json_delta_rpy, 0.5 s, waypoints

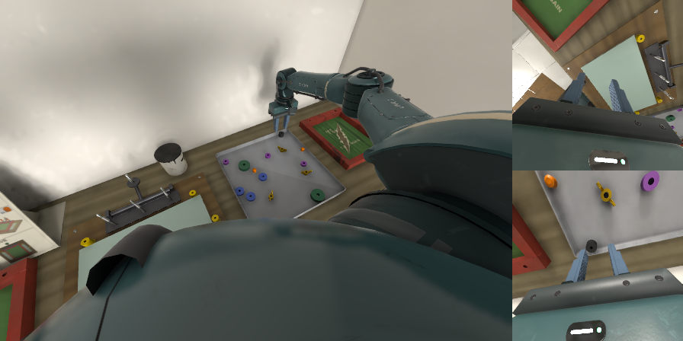R 567 -450 872, 0 -1 -100, 7 100 -1, 38. L 317 351 1044, -1 1 -100, 71 -71 -1, 45. Base. Head -31 53. Camera 93 -39 1365, 52 -31 -80, -51 -86 0

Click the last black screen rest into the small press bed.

{"right": {"position": {"x": -0.2, "y": 0.4, "z": 0.4}, "rotation": {"roll": -0.1, "pitch": 0.0, "yaw": 0.0}}, "left": {"position": {"x": -0.2, "y": 0.5, "z": -0.1}, "rotation": {"roll": -0.1, "pitch": 0.0, "yaw": 0.0}}, "base": {"forward": 2.6, "left": -13.7, "turn_left": -0.4}}
